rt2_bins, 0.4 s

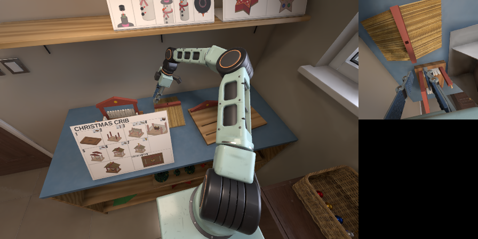R 665 98 165, 3 43 -90, -100 3 -2, 34. Base. Head -14 51. Camera -7 117 766, 61 -15 -78, -24 -97 0

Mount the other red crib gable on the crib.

0 120 38 114 75 127 139 193 128 128 128 128 128
